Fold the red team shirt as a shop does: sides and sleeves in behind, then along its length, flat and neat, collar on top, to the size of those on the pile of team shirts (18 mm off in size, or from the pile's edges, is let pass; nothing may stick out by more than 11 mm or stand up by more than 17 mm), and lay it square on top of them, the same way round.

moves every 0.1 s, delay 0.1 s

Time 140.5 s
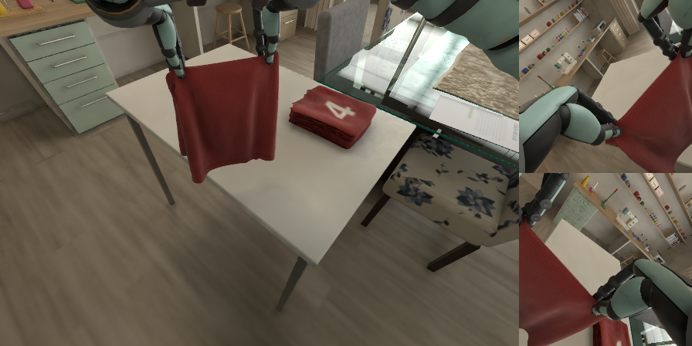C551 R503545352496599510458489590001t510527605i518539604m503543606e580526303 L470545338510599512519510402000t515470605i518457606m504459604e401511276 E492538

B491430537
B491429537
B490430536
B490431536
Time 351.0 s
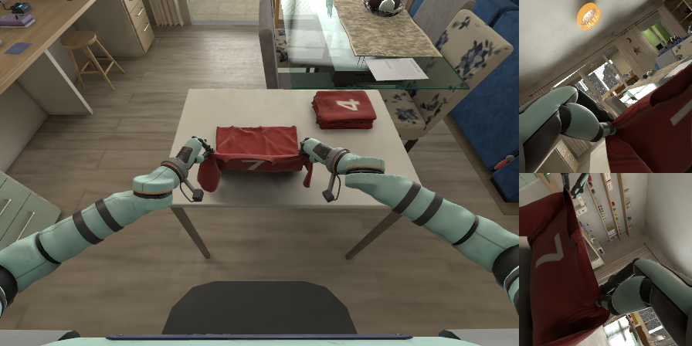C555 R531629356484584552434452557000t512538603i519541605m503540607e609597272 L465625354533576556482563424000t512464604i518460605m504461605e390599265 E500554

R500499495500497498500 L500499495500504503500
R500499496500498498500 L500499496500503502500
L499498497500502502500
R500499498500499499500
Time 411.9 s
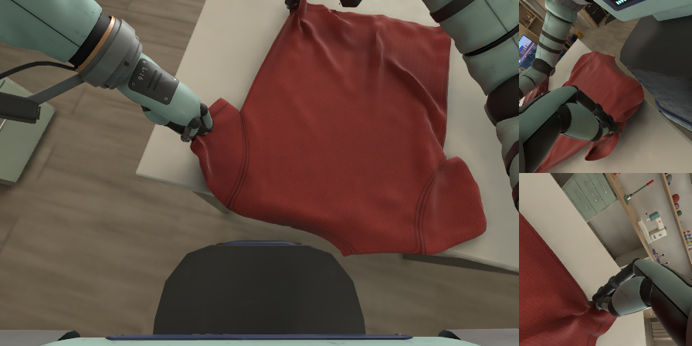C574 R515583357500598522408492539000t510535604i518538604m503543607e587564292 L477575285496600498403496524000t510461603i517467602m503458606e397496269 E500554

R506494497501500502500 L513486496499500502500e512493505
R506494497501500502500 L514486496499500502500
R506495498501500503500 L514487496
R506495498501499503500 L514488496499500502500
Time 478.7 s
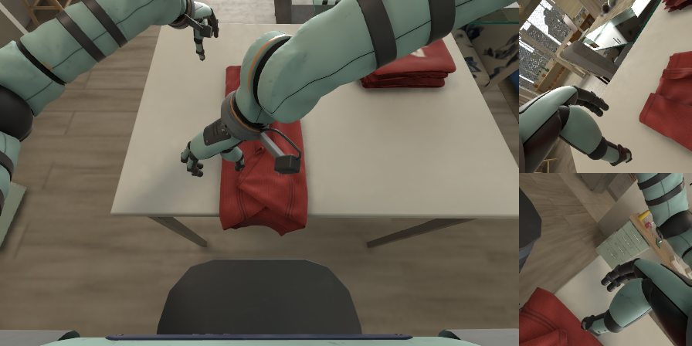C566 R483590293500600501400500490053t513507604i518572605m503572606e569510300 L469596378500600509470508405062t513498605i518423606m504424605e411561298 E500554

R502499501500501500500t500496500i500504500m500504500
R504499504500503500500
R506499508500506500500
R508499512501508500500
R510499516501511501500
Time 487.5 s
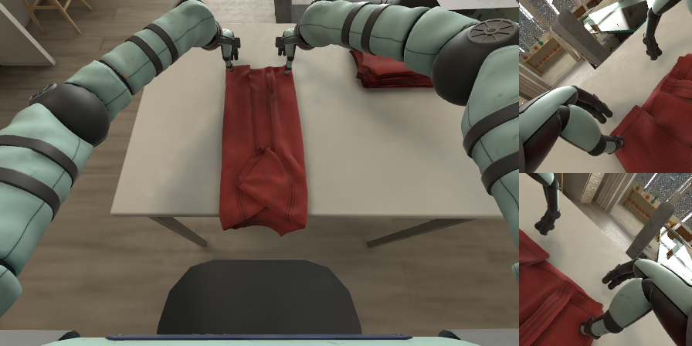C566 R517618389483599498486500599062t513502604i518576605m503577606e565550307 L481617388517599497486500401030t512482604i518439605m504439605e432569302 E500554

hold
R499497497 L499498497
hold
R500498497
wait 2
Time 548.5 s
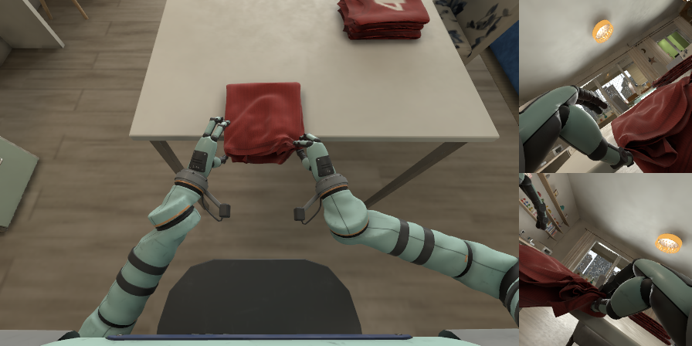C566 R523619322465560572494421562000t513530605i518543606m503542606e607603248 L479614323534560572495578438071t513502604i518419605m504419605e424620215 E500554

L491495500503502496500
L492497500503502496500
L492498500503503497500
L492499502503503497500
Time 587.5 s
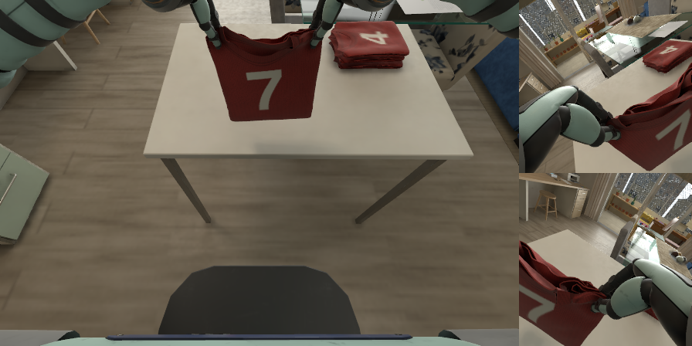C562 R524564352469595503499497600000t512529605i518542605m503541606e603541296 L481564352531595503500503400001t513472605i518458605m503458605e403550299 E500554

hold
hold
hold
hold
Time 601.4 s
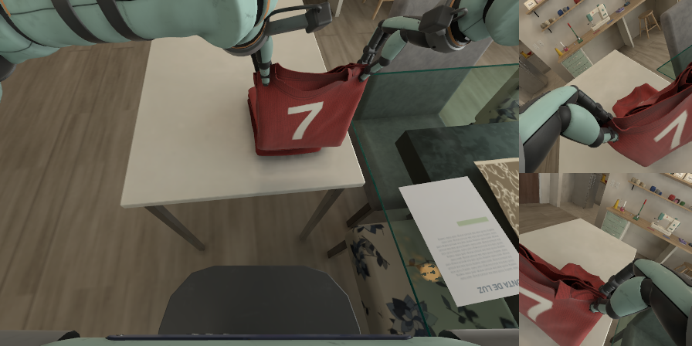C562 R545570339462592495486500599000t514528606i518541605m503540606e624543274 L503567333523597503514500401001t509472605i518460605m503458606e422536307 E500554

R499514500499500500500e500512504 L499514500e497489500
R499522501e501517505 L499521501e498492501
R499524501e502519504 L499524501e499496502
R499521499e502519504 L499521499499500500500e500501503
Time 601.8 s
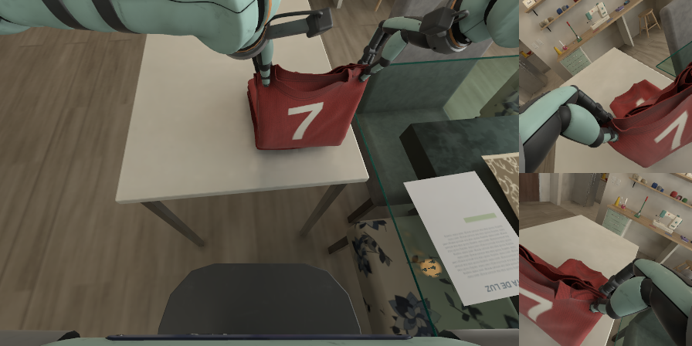C564 R545572336462592494486501599000t514528606i518541605m503540606e625542271 L503569330523597503514500401001t509472605i518460605m503458606e421525304 E500554

R499517498e502518504 L498516498e501502503
R499514497e502517504 L499513497e501501502
R499507497e502514504 L499507497501500500500e502497500
R499499497501500500500 L499499497e502492497
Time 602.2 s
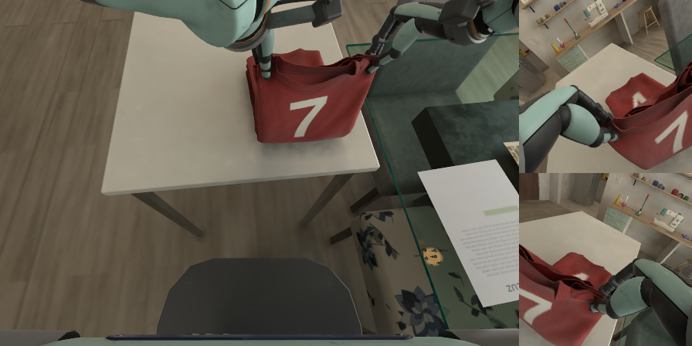C567 R545568330462592494486500599000t514528606i518541605m503540606e626537266 L503565324523597502514499401001t509472605i518460605m503458606e421515299 E500554

Le501495498
hold
hold
hold
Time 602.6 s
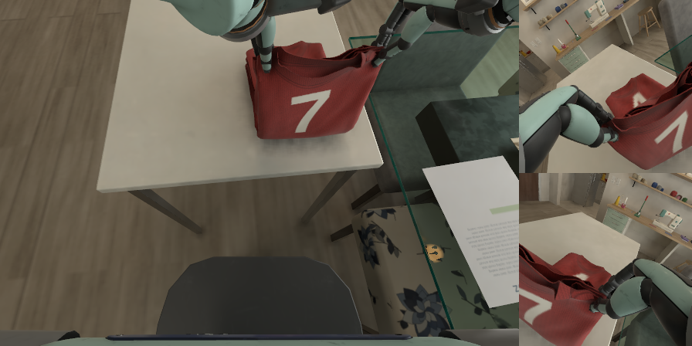C567 R545566328462592495486499599000t514528606i518541605m503540606e626536265 L503562322523597503514500401001t509472605i518460605m503458606e422510297 E500554

hold
hold
hold
hold
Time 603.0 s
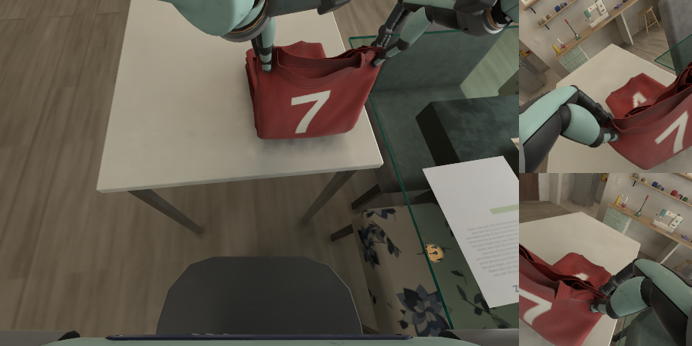C567 R545566328462592495486500599000t514528606i518541605m503540606e626536265 L503562322523597503514500401001t509472605i518460605m503458606e422510297 E500554

hold
hold
hold
hold
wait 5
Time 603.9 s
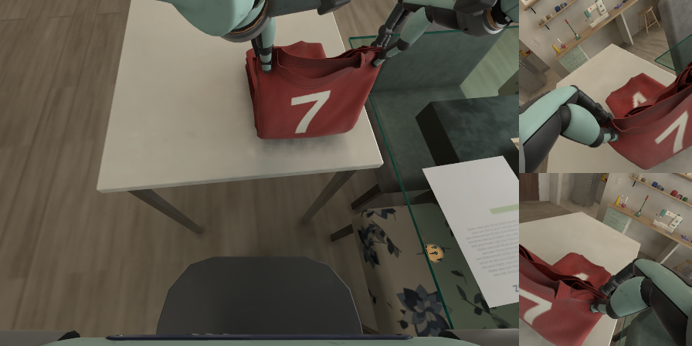C567 R545566328462592495486500599000t514528606i518541605m503540606e626536265 L503562322523597503514500401001t509472605i518460605m503458606e422510297 E500554

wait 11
B502500500
B504500500
B506501500
B507501500
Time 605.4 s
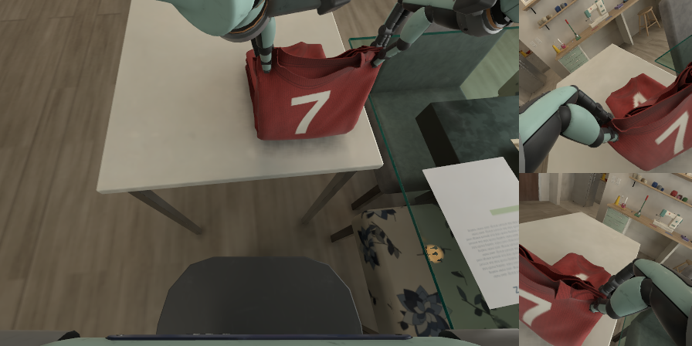C567 R545566329462592495486500599000t514528606i518541605m503540606e626536265 L503562322523597503514500401001t509472605i518460605m503458606e422510297 E500554

B509501500
B511502500
B513502500
B514502500
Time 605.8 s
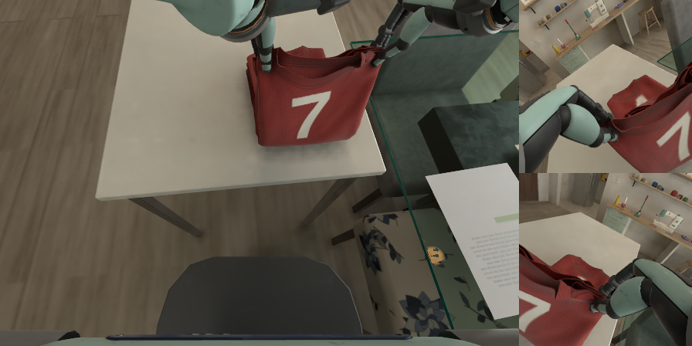C567 R545566328462592495486500599000t514528606i518541605m503540606e626536266 L503562322523597503514500401001t509472605i518460605m503457606e422510297 E500554

B514502500
B515502500
Lm502517490 B516502500
B515503500
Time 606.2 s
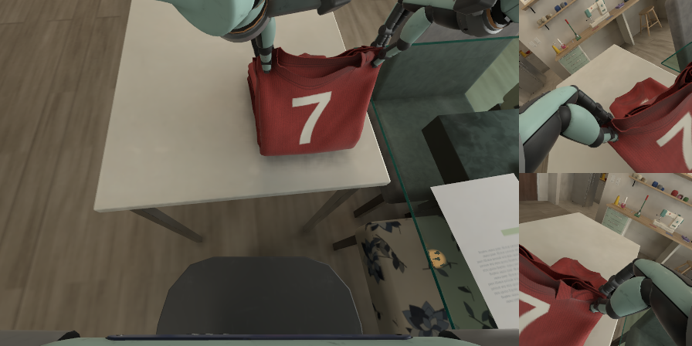C567 R545566328462592495486500599000t514528606i518541605m503540606e626536265 L503562322523597503514500401001t509472605i518460605m503457606e422510297 E500554

B515503500
B515502500
B514502500
B512502500
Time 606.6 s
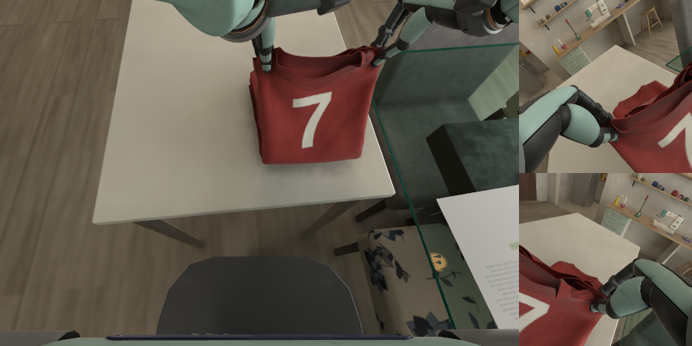C567 R545566328462592495486500599000t514528606i518541605m503540606e626536265 L503562322523597503514500401001t509472605i518460605m503457606e422510297 E500554

B511501500
B509501500
B508501500
B506501500
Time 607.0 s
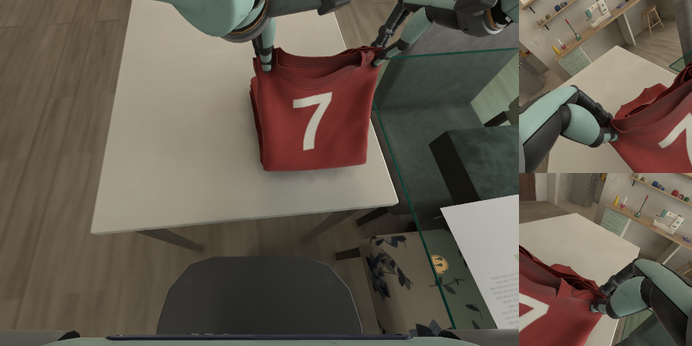C567 R545566328462592495486500599000t514528606i518541605m503540606e626536264 L503562322523597503514500401001t509472605i518460605m503457606e422510296 E500554

B503501500
hold
hold
hold
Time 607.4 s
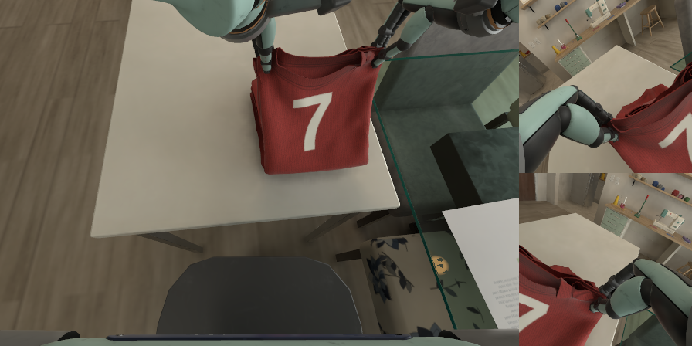C567 R545566328462592495486500599000t514528606i518541605m503540606e626536265 L503562322523597503514500401001t509472605i518460605m503457606e422510297 E500554

hold
hold
hold
hold
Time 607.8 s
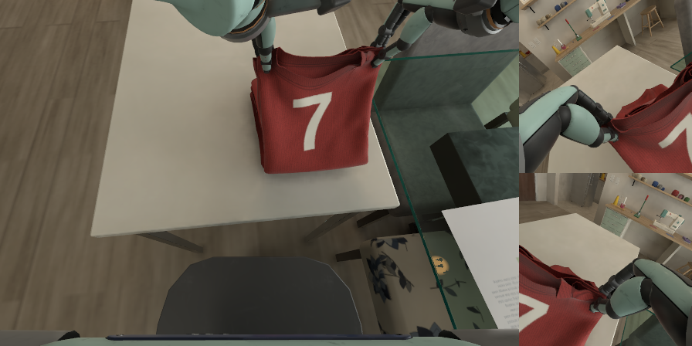C567 R545566328462592495486500599000t514528606i518541605m503540606e626536265 L503563322523597503514500401001t509472605i518460605m503457606e422510297 E500554

hold
R499499499 L499499500
R499500501498500500500 L499500501499500500500
R498501503497500499500 L498502503497500499500
R498503505496500499500 L497503506496500499500
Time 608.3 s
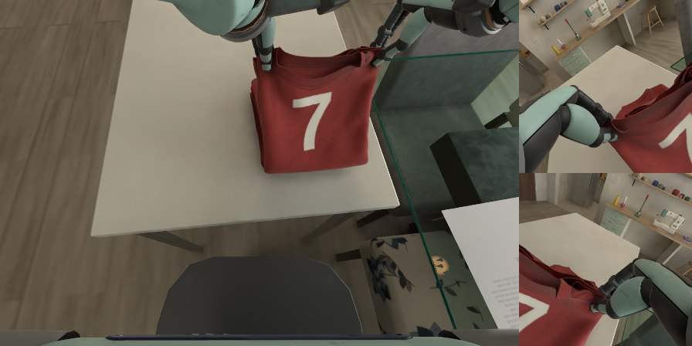C567 R545566329462592494486501599000t514528606i518541605m503540606e626537266 L503563323523597502514499401001t509472605i518460605m503457606e422511297 E500554

R498504506495500499500 L497505508495500499500
R498505507494500499500 L498506509494500499500
R498506508493500499500 L498506510494500499500
R498507509493500499500 L497507510493500499500
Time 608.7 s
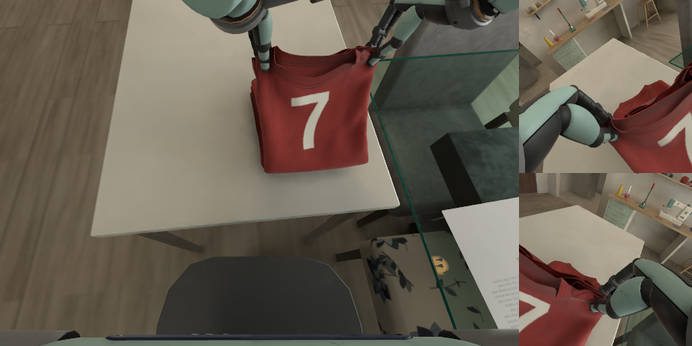C567 R544569331463592487486509599000t514528606i518541605m503540606e623538270 L502566326524597495514491401001t509472605i518460605m503457606e420514298 E500554

R498507508493500499500 L497508510493500499500
R498507508493500498500 L497508510493500498500
R498507508493500498500 L498508510493500498500
R498508508493500499500 L498509509493500499500
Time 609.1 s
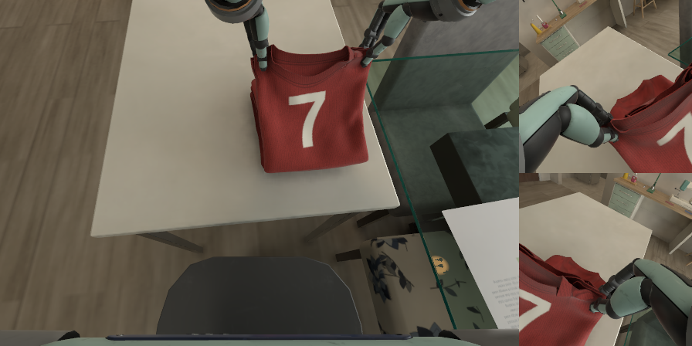C567 R544573336465590475486522597000t514528606i518541605m503540606e619541277 L501570331526595483514478403001t509472605i518460605m503457606e420520300 E500554

R498507508493500499500 L498509508493500499500
R499508507493500499500 L498509509493500499500
R498508507493500499500 L498508509493500499500
R498508507493500498500 L497509508493500498500
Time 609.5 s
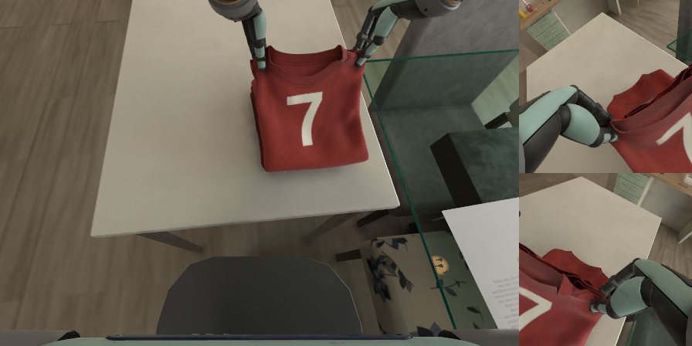C567 R544577339466587465486533593000t514528606i518541605m503540606e615543282 L501575335527592472513467406001t509472605i518461605m504458606e421525301 E500554

R498508507493500498500 L497509508493500498500
R498508507493500499500 L498509508493500499500
R498508507493500499500 L498509507493500499500
R499509506493500499500 L498510507492500499500
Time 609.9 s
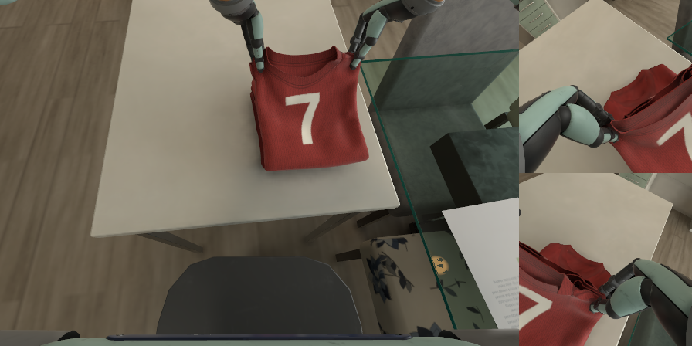C567 R543581342468584456487542590000t514528606i518541605m503540606e611544286 L501579338529588463512458410001t508472605i518461604m504458606e422528302 E500554

R499509506493500499500 L498510507492500499500
R498509506493500498500 L498510508493499499500
R498508506493501498500 L498510507493500499500
R498507505493501499500 L498509505494500499500
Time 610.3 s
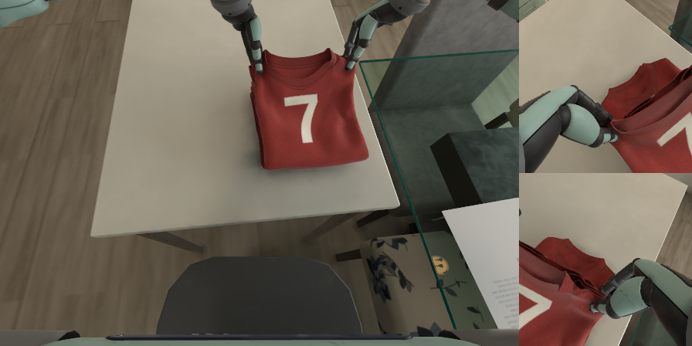C567 R543585345469579446488553584000t514528606i518541605m503540606e606545290 L500584342531583453512447416000t508473605i518461604m504458606e425533304 E500554

R498506504495500499500 L499508504495500499500
R499505503496500499500 L499506503496500499500
R500503501 L499503501497500499500
R499502500498500500500 L499501501498500500500
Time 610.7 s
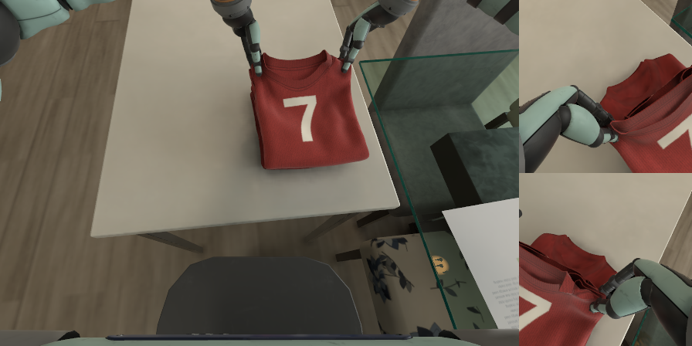C567 R542589347470574439489561579000t514528606i518541605m503540606e601547294 L500588344532577445511440421000t508473605i518461604m504458606e427537305 E500554

R499500500 L499500500
hold
hold
hold
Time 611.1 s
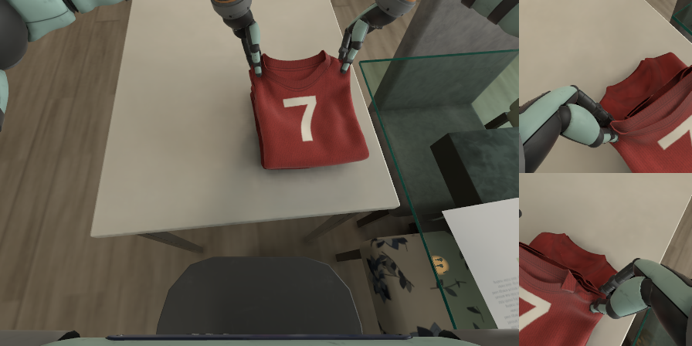C567 R542590348470573438489562578000t514528606i518541605m503540606e600547294 L500588345531577444511439422000t508473605i518461604m504458606e428537305 E500554

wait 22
L499498499499500500500
R499499500499500500500 L499499500
R499499501 L499499501499500499500
R499499502498500499500 L499499502498500499500
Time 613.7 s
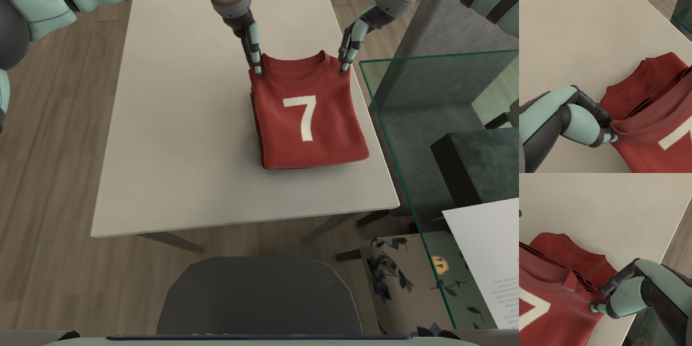C567 R542590348470572438489562577000t514528606i518541605m503540606e599547295 L500589345532576443511438423000t508473605i518461604m504458606e428538305 E500554

R499499503498500499500 L499500503497500500500
R499499504498499499500 L499500504497500499500
R499500504497500500500 L499500504497500499500
R499501504497500500500 L499501504497500499500
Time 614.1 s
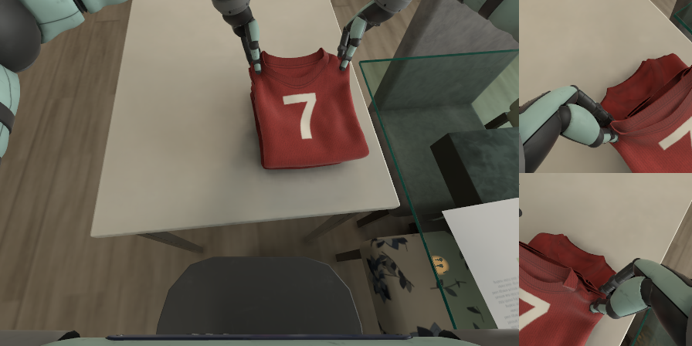C567 R542590350471570434489566575000t514528606i518541605m503540606e596547297 L499589347532573440510434426000t508473605i518461604m504458606e431539305 E500554

R499501504497500499500m502485490 L499502504497500500500
R499501503497500499500 L498502504497500500500
R499501503497500499500 L498502503497500499500
R499502502497500499500 L499502502497500499500
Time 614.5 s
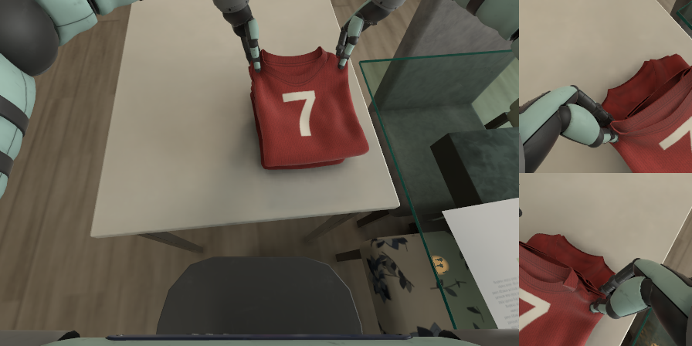C567 R542591352471567431490569572000t514528606i518541605m503540606e593547298 L499590349533570437510431429000t508473605i518462604m504458606e434540306 E500554

R499502502497500499500 L499503502497499500500
R499502502 L499503502498500500500
R499503501498500500500 L499503502498500500500i496525483
R500503501498500500500 L499504501
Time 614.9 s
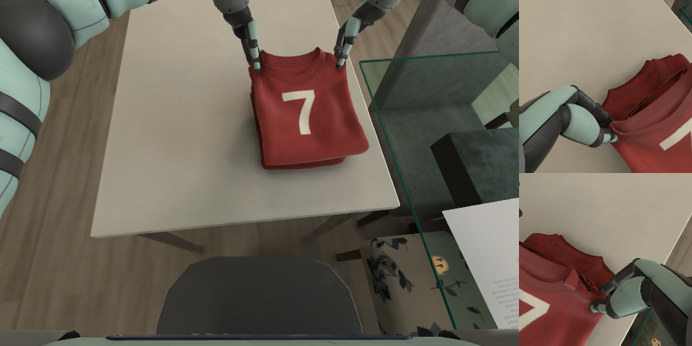C567 R542593353472564428490572568000t514528606i518541605m503540606e588548301 L499592351533567433510427432000t508473605i518462604m504458606e438542306 E500554

R499503500 L499504500499500499500
R499504500499500499500 L498504500498500499500
R499504500498500499500 L499504500498500500500
R499503500498500500500 L499504500
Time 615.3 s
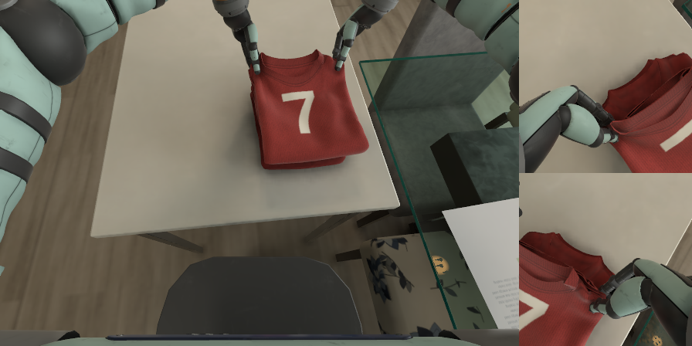C567 R542595354472562427491574566000t514528606i518541605m503540606e585549302 L499595351534565432510426434000t508473605i518462604m504458606e440544306 E500554

R500503500 L499504500499500500500
R500504499499500500500 L499504499498500499500
R499504499 L499504499
R499503499499500499500 L499504499499500500500
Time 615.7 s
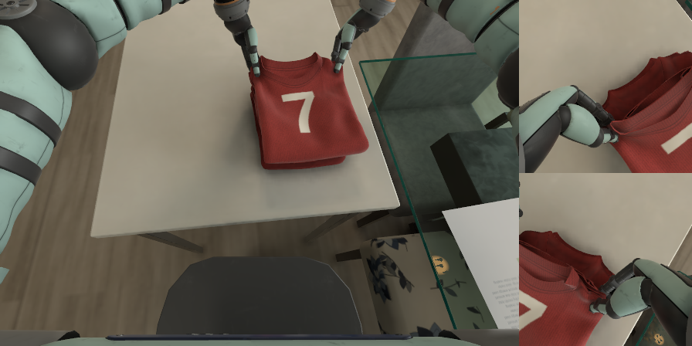C567 R542598355472561426490575565000t514528606i518541605m503540606e583550302 L499597352534563430509424436000t508473605i518462604m504458606e442546306 E500554

R500503499498500499500 L499503499499500500500
R499502499 L499502498499500500500
R499501498 L499501498
hold
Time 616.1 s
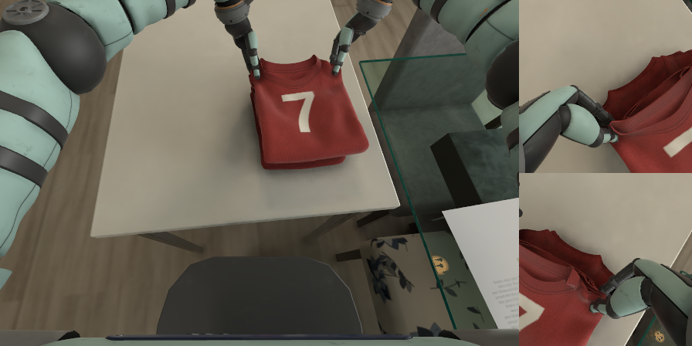C567 R542599355473559424491577564000t514528606i518541605m503540606e581551303 L499599352534562430509423437000t508473605i518462604m504458606e443547306 E500554

hold
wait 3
R499498498 L498498497
hold
hold
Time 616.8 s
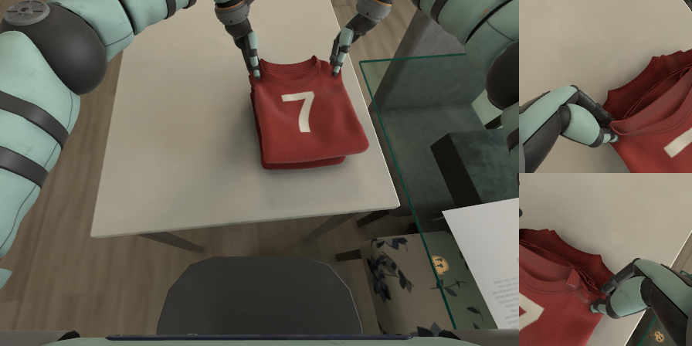C567 R542599355473560424491577564000t514528606i518541605m503540606e581551303 L499599352534562430509423437000t508473605i518462604m504458606e443547306 E500554

hold
hold
hold
hold
L499499498
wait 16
L499498499
R499498498
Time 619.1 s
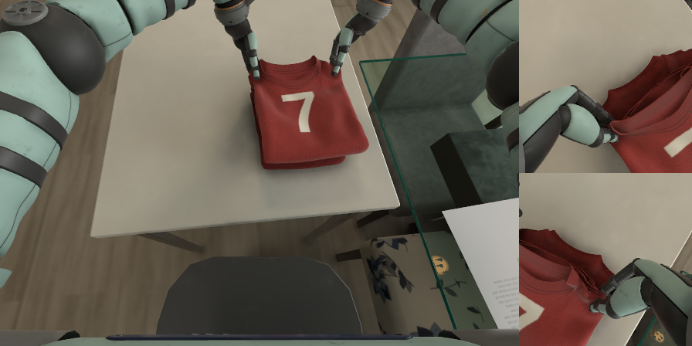C567 R542599355473560424491577564000t514528606i518541605m503540606e581551303 L499599352534562430509423437000t508473605i518462604m504458606e443547306 E500554

R499498499 L499498500
L498498501
R499498500 L498499501
R499498500 L498499501
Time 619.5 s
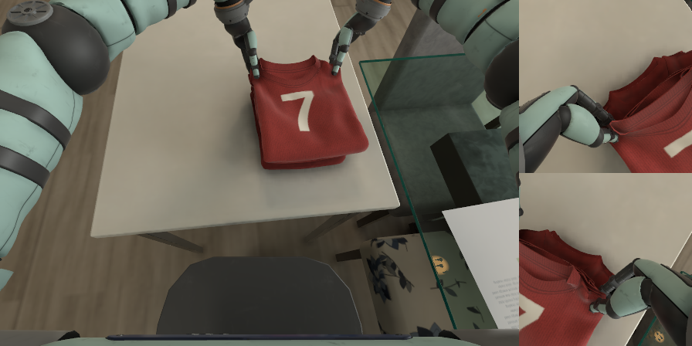C567 R541599355473560424491577564000t514528606i518541605m503540606e581551303 L499599353534562429509423437000t508473605i518462604m504458606e444547306 E500554

R499498499 L498498501
R499498499 L499498500
L499498499
hold
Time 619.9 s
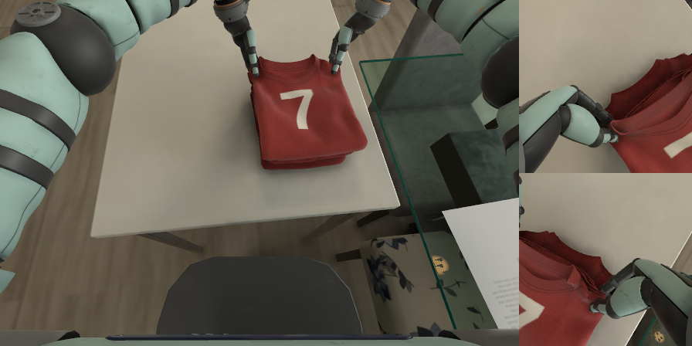C567 R541599356473559424491577564000t514528606i518541605m503540606e580551303 L498599354534562429509423437000t508473605i518462604m504458606e446547306 E500554

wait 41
Li496525483
hold
hold
hold
hold
hold
hold
hold
Ri496471481
hold
hold
hold
hold
hold
hold
hold
hold
hold
hold
Lt511454472
R499497497t504541477i497476486m501489492 L499497496t510458477i497520487m501512492
R499496496t501520491i499495496m500504498 L499496495t506479492i499501498m500498498
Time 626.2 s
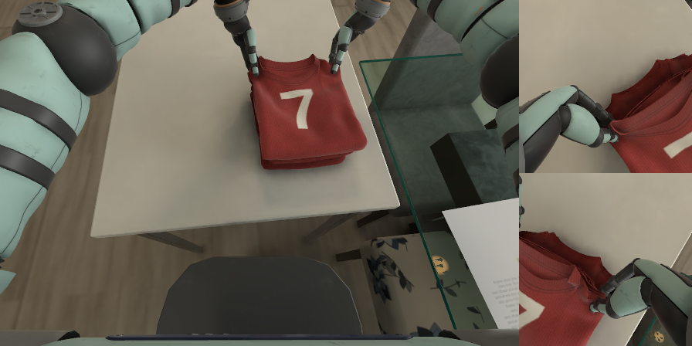C567 R541599356473560424491577564000t514528606i518541605m503540606e580551303 L498599354534562430509423437000t508473605i518462604m504458606e446547306 E500554

R500495495t499494499i500516501m500517500 L499495495t505505499i500481501m500484500
R500495495t499485499i500522500m500519500 L499495495t505514500i500476501m500480500
R500495495t499482499i500522499m500519499 L499495495t505518499i500476499m500481499
R500495495i500514499m500514500 L500495496t502513499i500486499
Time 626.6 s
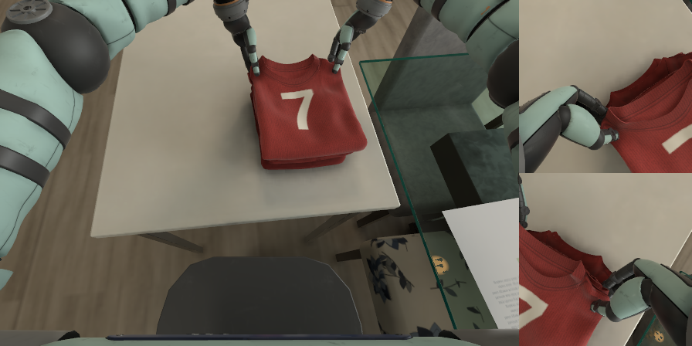C567 R541598355473560425491577564021t513522605i518557606m503554605e582550303 L498598353534562430509423437023t512478605i518443605m503442606e444546306 E500554

R500496496t500495500i500504500m500512500 L500495496t500505500i500496500m500496500
R501496496m500510500 L500495495t499500501
R501496496t500501500m500508500 L500495496t499499501
R500496496t500501500 L499495496
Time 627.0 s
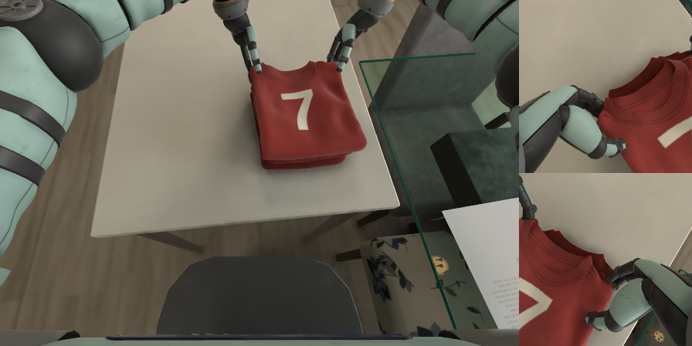C567 R542596353473560425491576564039t513513604i518565605m504566604e584549302 L499596352534562430509423437039t513487605i518435605m503435605e442546306 E500554

Rt500501500i500499500 Li500501500
Rm500501501
Rm500500501
Rm500498501
hold
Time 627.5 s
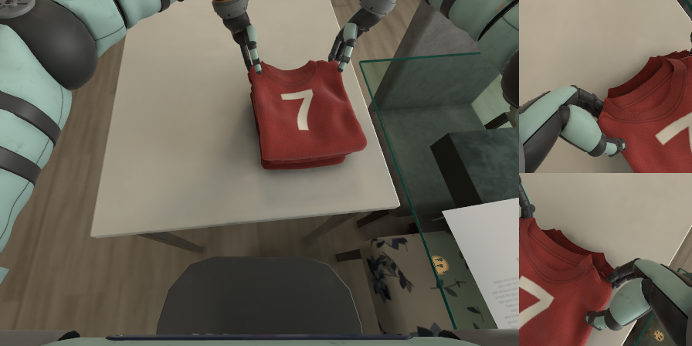C567 R542596353473560424491577564039t513514604i518564606m504568605e584549302 L498596351534562429509423437037t513486605i518436605m503435605e442545306 E500554

Rm500497500
Rm500497500
hold
Rm500498500
R501498500 L498498499
R502497501501500500500 L496498501501500500500
R503496503502500500500 L494497503502500500500
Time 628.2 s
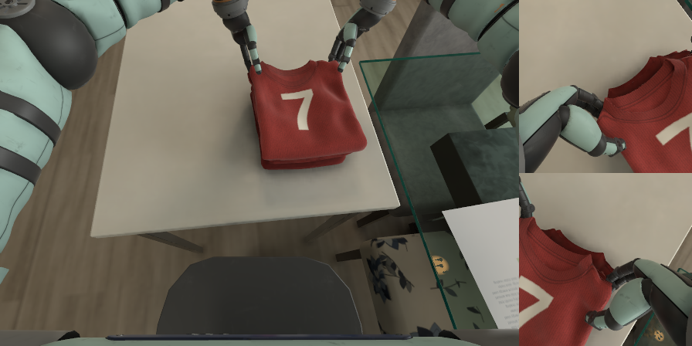C567 R542596353473560424491577564037t513514604i518564606m504564605e584549302 L498596352534562430509423437037t513486605i518436605m503435605e441545306 E500554

R505496506502500501500 L492496504502500500500
R507495508503500501500 L490495506503500501500
R508494509504500500500 L488494507504500501500
R509493508504500500500 L488493506505500501500
